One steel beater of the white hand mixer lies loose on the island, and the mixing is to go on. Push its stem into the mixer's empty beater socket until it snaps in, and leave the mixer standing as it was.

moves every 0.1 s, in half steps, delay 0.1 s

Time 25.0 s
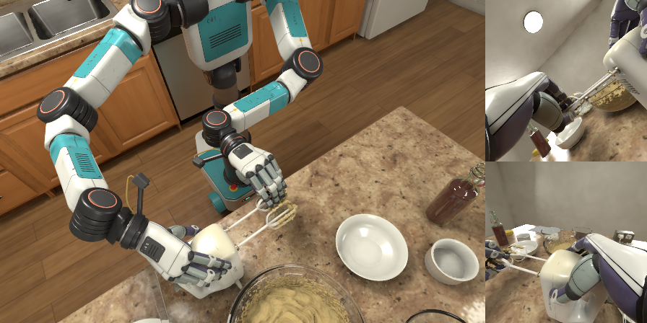C554 R474640300562575524556479420079t515502622i521598621m504594623r488592620l472592603e389616377 L503642327547562437467579552012t515467621i520439622m504441623r488444619l472442608e532638428

R506500506 L484500495e491484491
R506502506 L481498493e491484491
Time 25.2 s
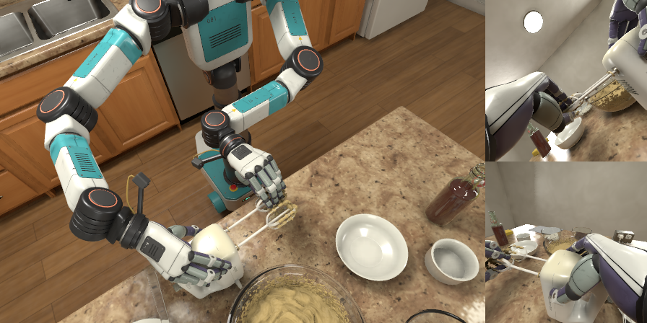C554 R474639300561575524556480420079t514502622i520598621m503594623r488592620l472592603e389616377 L503642326548562437467579552012t514467621i520439622m504441622r488444619l472442608e532636427

R508502505i500488502r500496500 L479498494e489484489
L479498494e489484489
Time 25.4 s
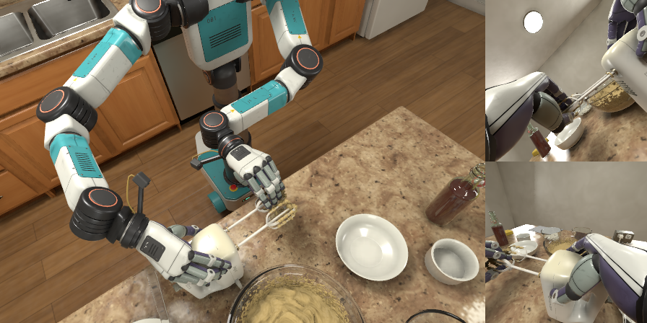C554 R474639300562575524556480420079t514502622i520598621m503594623r488592620l472592603e388616377 L502642326548562438467579552012t512467621i520439622m504441622r488444619l472442608e532635426

R511502507 L477498494t506474489m500508497l501502500e487486491
L475496492
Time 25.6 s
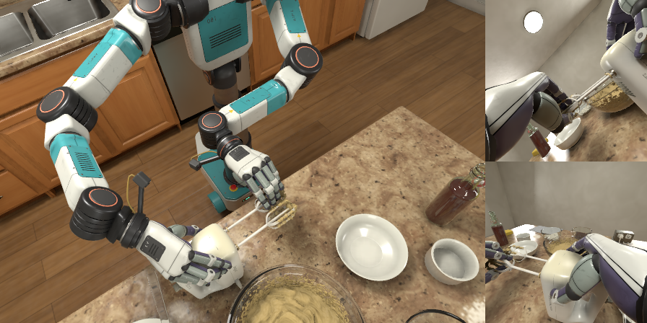C554 R474639300561575524556480420079t513502622i520598621m503594623r487591619l472592603e388616377 L502642326548562438467579552012t511467621i520439622m504441622r488444619l471442608e531633425

R511502507r500499500 L475498494
Lt509472488i500514496m501508497l503501500
